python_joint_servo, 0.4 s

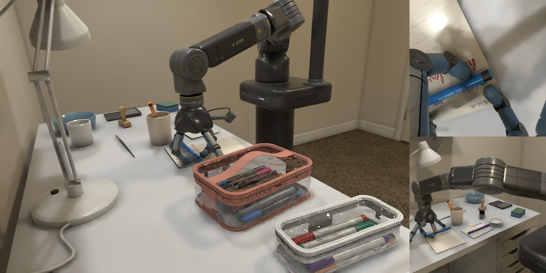R joints -63 74 -61 63 -118 -73 173, 538 351 5, 0 0 -100, 96 27 0, 27, tips 0 -22 132, 115 0 129, 0 22 132, -112 0 131. Camera 807 1006 329, -39 -86 -34, -90 43 -6
arm.servo_j([-1.097, 1.298, -1.061, 1.106, -2.060, -1.270, 3.011])
arm.gripper.move(0.027)
arm.move_thumb(0.000, -0.022, 0.132)
arm.move_index(0.115, 0.000, 0.129)
arm.move_middle(0.000, 0.022, 0.132)
arm.move_ring(-0.112, 0.000, 0.131)

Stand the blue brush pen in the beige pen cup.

arm.servo_j([-1.103, 1.296, -1.061, 1.115, -2.060, -1.267, 3.008])
arm.gripper.move(0.018)
arm.move_thumb(0.000, -0.017, 0.133)
arm.move_middle(0.000, 0.017, 0.132)
arm.move_ring(-0.114, 0.000, 0.129)
